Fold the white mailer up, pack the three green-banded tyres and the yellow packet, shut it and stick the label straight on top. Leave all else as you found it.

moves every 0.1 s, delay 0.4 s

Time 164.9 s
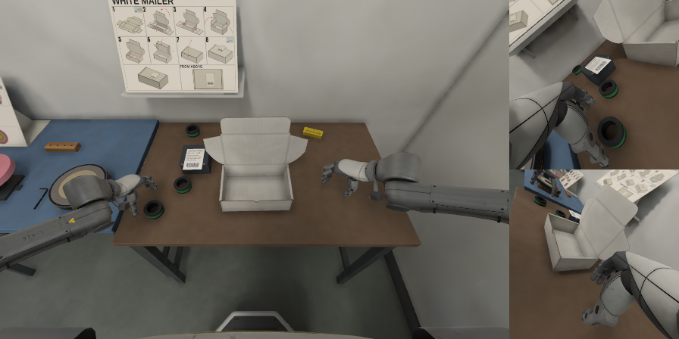C552 R569659358494600506429491569059t512513634i524588635m506589635r488589631e646571282 L404673350500600499478499402097t509506634i525393636m506393636r489392632e358592252 E500552

hold
hold
R500500500 L501499499
R500500500
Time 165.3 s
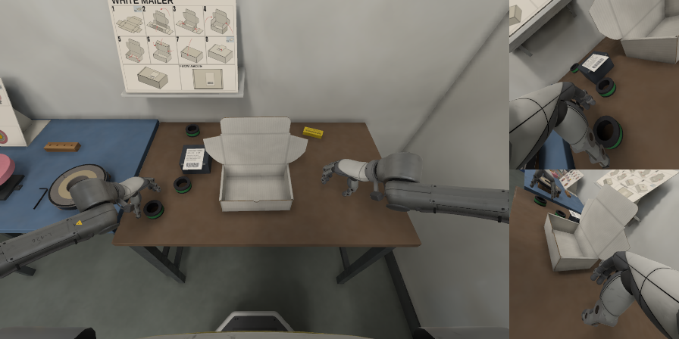C552 R569659358494600506429491569059t512513634i524588635m506589635r488589631e646571282 L405675350500600499479499402097t509506634i525393636m506393636r489392632e359595252 E500552

hold
hold
L500506498i500501500m500501500r500501500
L500514498t500497500i500505500m500504500r500504500
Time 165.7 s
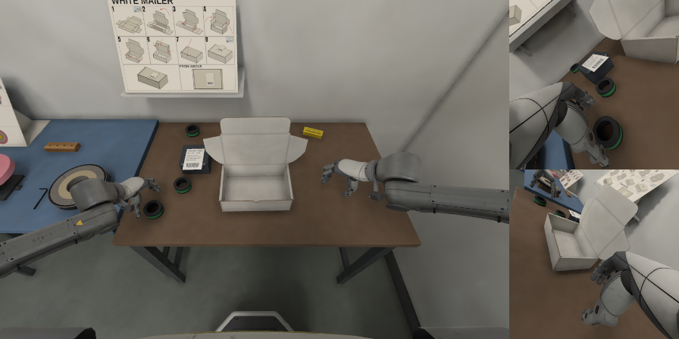C552 R569660358494600506429491569059t512513634i524588635m506589635r488589631e645571282 L405676350500600499478499402097t509506634i525393636m506393636r489392632e359595252 E500552

L500522498t501494500i500508500m500508500r500508500
L500526498t501491500i500509500m500510500r500510500
L500524498t501492500i500510500m500511500r500511500
L500518499t501492500i500510500m500510500r500510500
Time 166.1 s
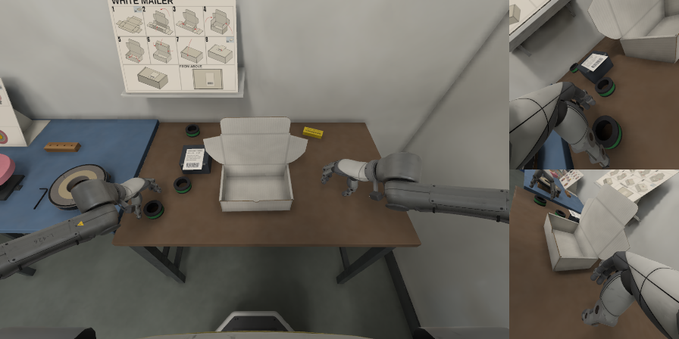C552 R569660358494600506429491569059t512513634i524588635m506589635r488589631e645571282 L405677349500600499478499402096t509506634i525394636m506393636r489393632e360596252 E500552

L500509499t501492500i500510500m500510500r500510500
L500503499t501492500i500504500m500500499r500505500
Lt501492500i500499500r500505500
Lt500498499i500503499m500503499r500505500
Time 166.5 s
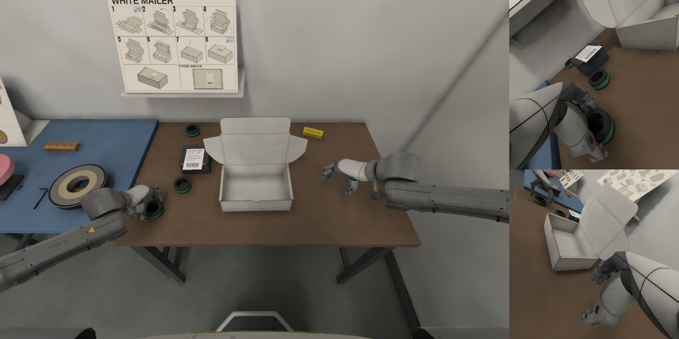C552 R569660358494600506429491569059t512513634i524588635m506589635r488589631e645571282 L405687349500600499478499402076t511496635i525404636m506404636r489404632e363602252 E500552

Lt500487499i499512499m500508500
Lt501476497i499519498m500512499
Lt501471495i499518497
Lt502467494i498520497m500512498r500501500
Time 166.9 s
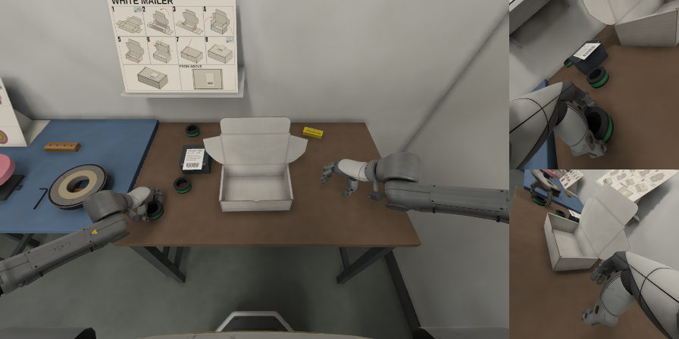C552 R569660358494600506429491569059t512513634i524588635m506589635r488589631e645571282 L405689349500600499478499402063t512488635i525410636m506408635r489414632e365604252 E500552

Lt502467494r500504500
Lt502468494m500513498
L500495499t502469494
L500487499t502470495i498519497m500512498r500504499
L504473500t502471495i498518497m500511498
L511460502t501473496i498517497m500510498
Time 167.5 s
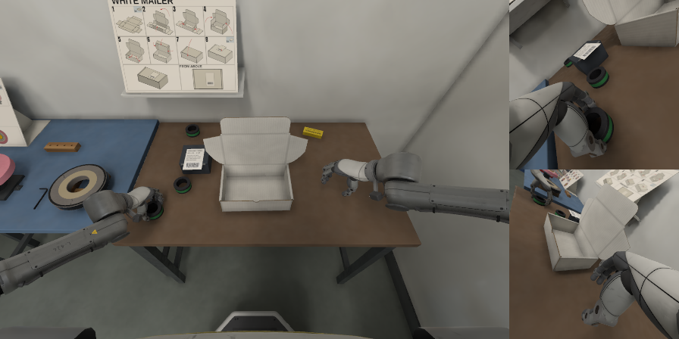C552 R569660358494600506429491569059t512513634i524588635m506589635r488589631e645571282 L405689349500600499478499402058t512488634i525414636m506412635r489418632e365604251 E500552

L525458505t501474496i499516497
R501500499 L545466509t501475496i499515497e507502523
L560476513t501475496m500509498r500502500e519516531
L566481514t501475497i498514498e527523535
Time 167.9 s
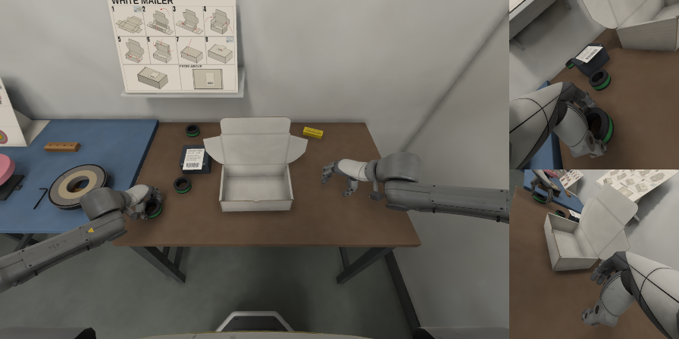C552 R569660358494600506429491569059t512513634i524588635m506589635r488589631e645571282 L405686349500600499479499402058t512489634i525415636m506413636r489420632e363601251 E500552

L567483514t501474497e533524537
L567485513t501473496r500503499e537524538
L567487513t501473496e542523539
L567491512t501473496e546521538
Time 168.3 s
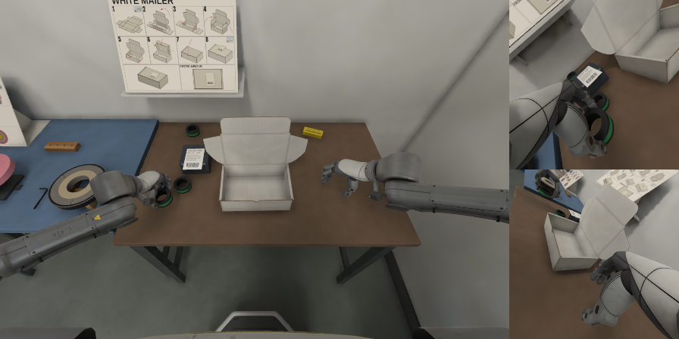C552 R569660359494600506429491569059t512513634i524588635m506589635r488589631e645571282 L422670354500600499479499402059t512490634i526416635m507414635r489420631e365601259 E500552

L568494512t501473496r500502500e550519536
L568497511t501473496e554517533
L569498510t501473496e556515531
L568499509t501474496e557511528
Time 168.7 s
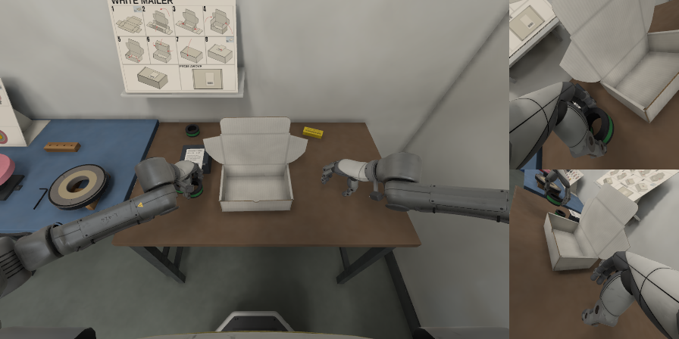C552 R569660358494600506429491569059t512513634i524588635m506589635r488589631e645571282 L450664360500600499479499402059t512489634i525416635m506414635r489421631e380611275 E500552

L568500509t501474496e559507526
L567500509t501474496e560503523
L565503509t501474497e560501520
L561508509t501474497e558499515
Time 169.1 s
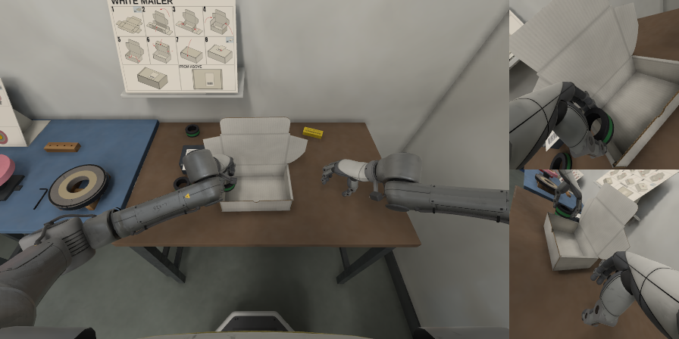C552 R569660358494600506429491569059t512513634i524588635m506589635r488589631e645571282 L479663366500600499479499402059t512489634i525416636m506413635r489420632e401619289 E500552

L546520506t501474497e547501506
L523536502t501473496e528506495
L505544500t501473496m500509498e514509490
L497543499t501473496e509509489
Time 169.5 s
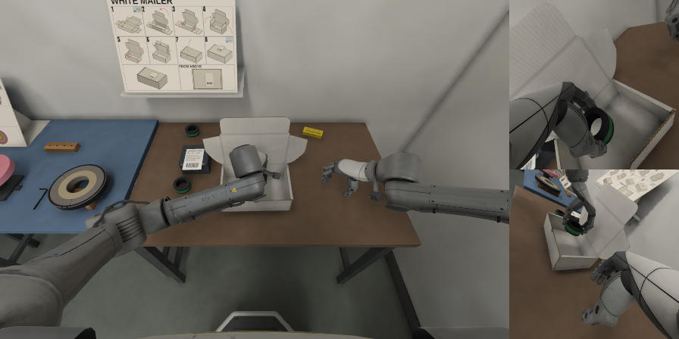C552 R569660358494600506429491569059t512513634i524588635m506589635r488589631e645571282 L507664371499600499479499402059t512489634i525416636m506413635r489420632e426620300 E500552

L496534499t501474496e507507491
L497524498t501474497e505505494
L497513499t501474497
Lt501474497
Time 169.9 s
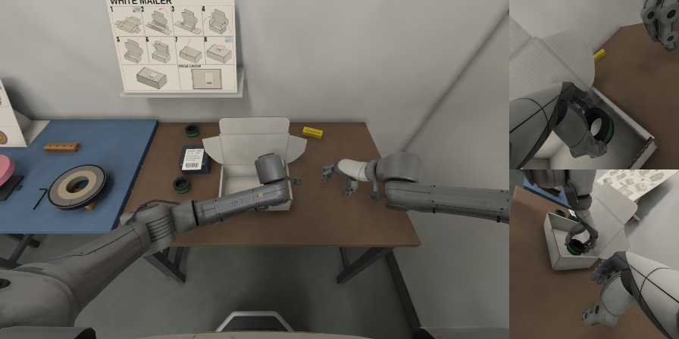C552 R569660358494600506429491569059t512513634i524588635m506589635r488589631e644571282 L520677373499600499479498402059t512489634i525416636m506413635r489420632e440622300 E500552

Lt501473496
Lt501473496
Lt501473496
L499499499t501474497
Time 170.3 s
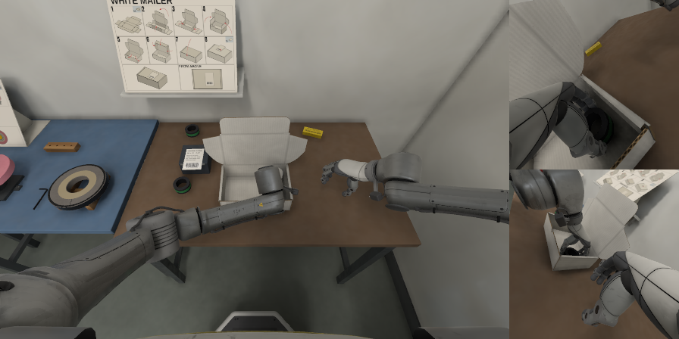C552 R569660358494600506429491569059t512513634i524588635m506589635r488589631e645571282 L520688373499600499479499402059t512489634i525416636m506413635r489420632e443624297 E500552

Lt501474497
L498499499t501473497
Lt501473496
Lt501473496
Lt501474497
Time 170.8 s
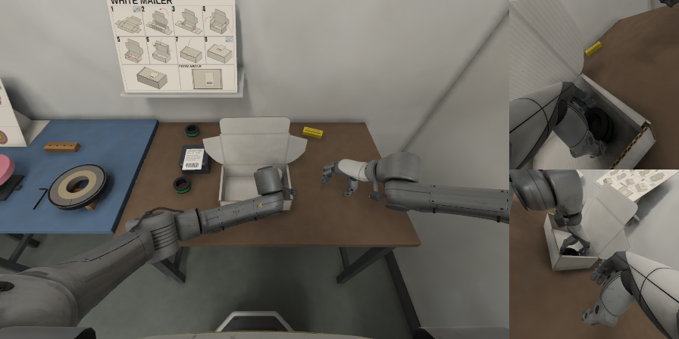C552 R569660358494600506429491569059t512513634i524588635m506589635r488589631e645571282 L520688373500600499479499402059t512489634i525416636m506413635r489420632e442625297 E500552

Lt501474497
Lt500480498i499511499m500507499
Lt500493500i500504500m500502500r500501500
Lt500501500i500499500m500499500r500499500
L499498499
Li500499500m500499500r500499500
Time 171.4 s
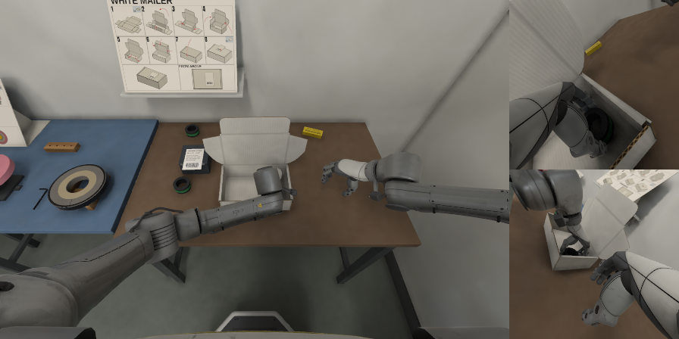C552 R569660358494600506429491569059t512513634i524588635m506589635r488589631e645571282 L519688373500600499479499402059t512489634i525416636m506413635r489420632e442625297 E500552

Lt500500499i500499500m500499500r500498500
Lt500502500i500497500m500497500r500497500
Lt499505500i499491500m500494500r500492500
Lt499507500i499489500m500491500r500486500
Lt499508500i500489500m500490500r500483500
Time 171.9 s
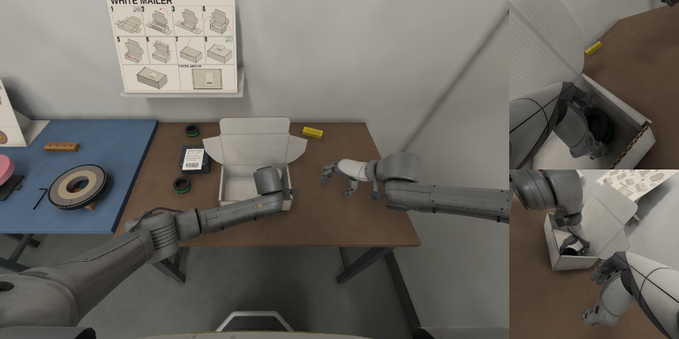C552 R569660358494600506429491569059t512513634i524588635m506589635r488589631e645571282 L519688373500600499479499402063t512492634i526414636m506412636r489419632e442625297 E500552

Lt499508500i500490500m500489500r500484500
Lt499508500i500491500m500490500r500488499
Lt499504500
Lt500501500
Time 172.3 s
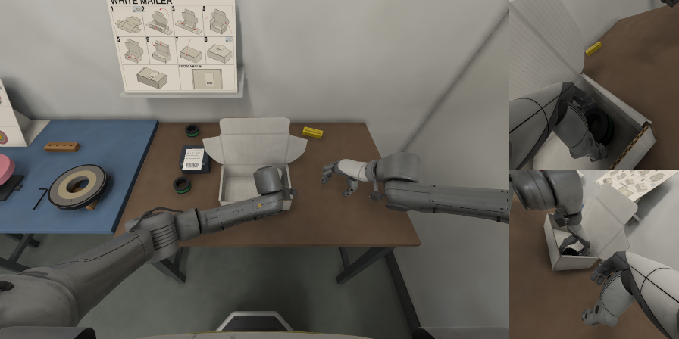C552 R569660358494600506429491569059t512513634i524588635m506589635r488589631e645571282 L519688373500600499479499402072t511495634i525407636m506407636r489413632e442625297 E500552

Lr500499500
hold
L499497499
L499490499
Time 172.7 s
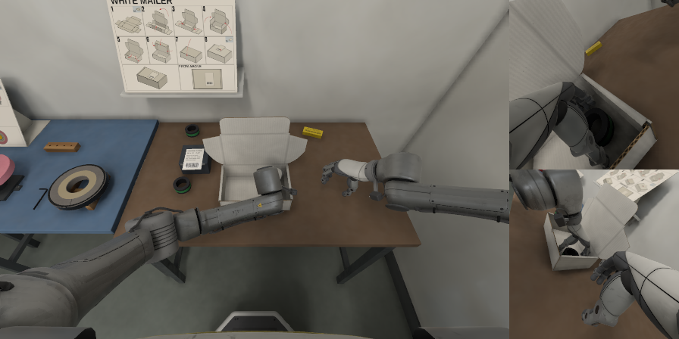C552 R569660358494600506429491569059t512513634i524588635m506589635r488589631e645571282 L519688373500600499479499402097t509506634i525393636m507393636r489393631e442625297 E500552

L499481499
L499465498
L497451497500499500500e490490511
L485448497500495500500e485490510
L469455499500489500500e481494505
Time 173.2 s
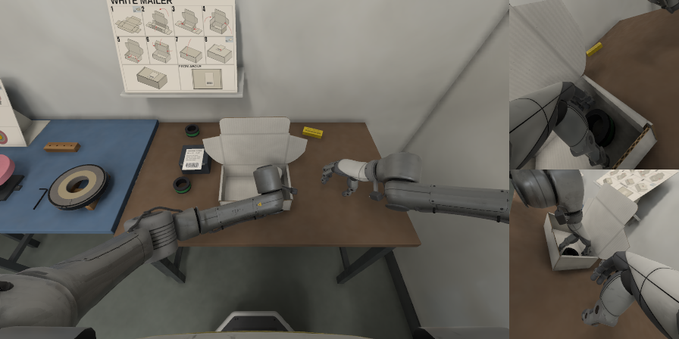C552 R569660358494600506429491569059t512513634i524588635m506589635r488589631e645571282 L519686373500600499479499402097t509506634i525393636m507392636r489392631e442624297 E500552

L451474501499481500500e477501496
L436490504499475501500e476506489
L429498505500472501500e476508486
L428500505500471501500e477506486
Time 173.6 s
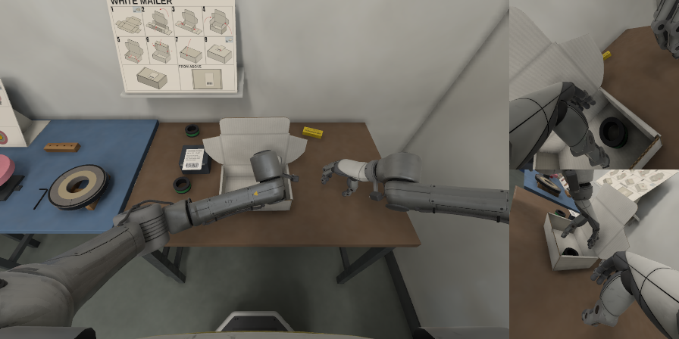C552 R569660358493600506429491569059t512513634i524588635m506589635r488589631e644571282 L515667372500600500484500401097t509506634i525393636m507392636r489392631e436622300 E500552

L428500504500471501500e479505487
L428500504499471501500e481503488
L428502505499471501500e483502490
L428504506500471501500e485501492
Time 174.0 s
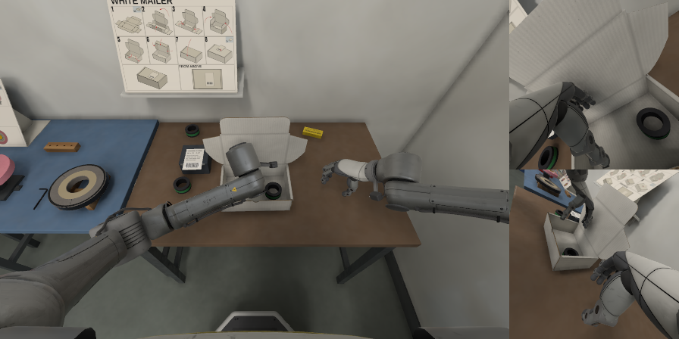C552 R569660358494600506429491569059t512513634i524588635m506589635r488589631e645571282 L489662374501600500520500402097t509506634i525393636m507392636r489392631e425624295 E500552

L428509506500472502500e487501493
L430513506500473502500e489499495
L435518505500474501500e492499497
L444521505500477501500e496499499
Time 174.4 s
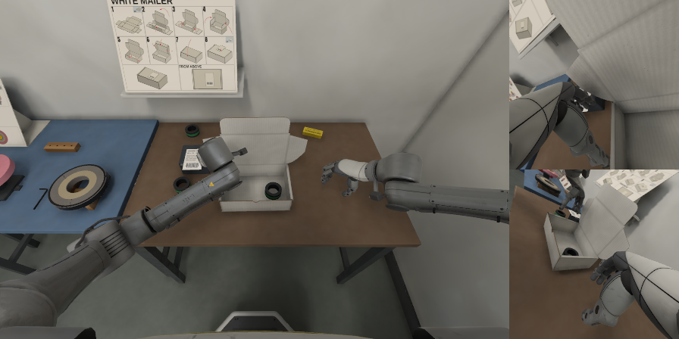C552 R569660358493600506429491569059t512513634i524588635m506589635r488589631e645571282 L463663375501600499553499415097t509506634i525393636m507392636r489392631e416626289 E500552

L463521503500486501500
L483518501500494501500
L494511499501498501500
L498504498
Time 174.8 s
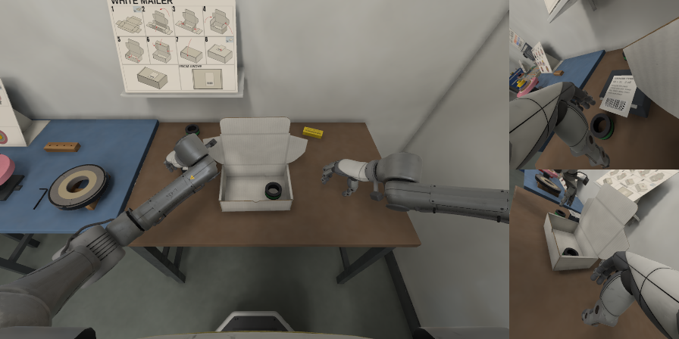C552 R569660358494600506429491569059t512513634i524588635m506589635r488589631e645571282 L432669378501600499584499446097t509506634i525393636m507392636r489392631e411626286 E500552

hold
hold
L499507500t500499500m500501500r500502500
L499515500t501495500i500504500m500504500r500506500
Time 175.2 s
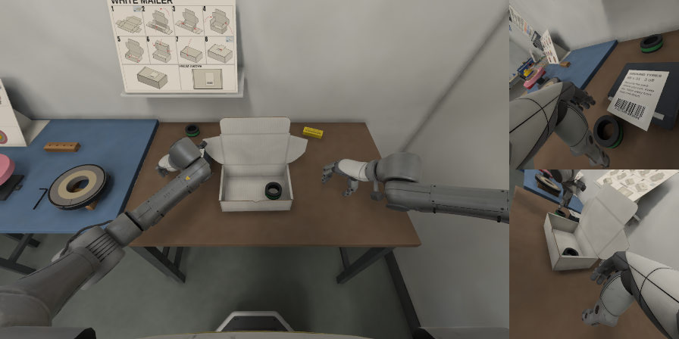C552 R569660358494600506429491569059t512513634i524588635m506589635r488589631e645571282 L425675378500600499589500454097t509506634i525393636m507392636r489392631e411626285 E500552

L499522500t501492500i500507500m500508500r500509500
L499525499t502490500i500509500m500510500r500510500
L500523499t502490500i500509500m500510500r500510500
L499518498t502490500i500509500m500510500r500510500
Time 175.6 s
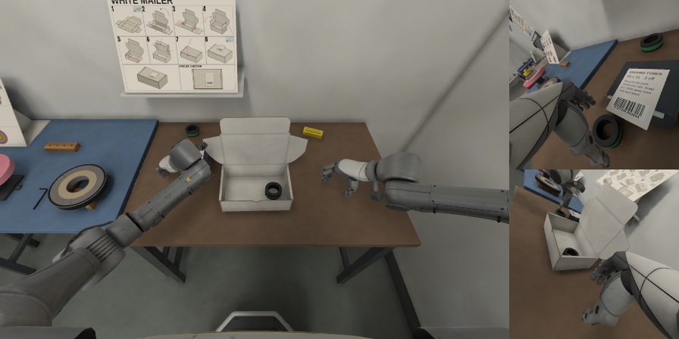C552 R569660358494600506429491569059t512513634i524588635m506589635r488589631e645571282 L425678379500600500589500454096t510505634i525393636m507393636r489393631e411627285 E500552

L499510498t502490500i500509499m500511499r500511500
Lt501491500i500509499m500506499r500505500
L499500499t500502500i500503500m500501500r500504500
Lt500494500i500502500m500502500
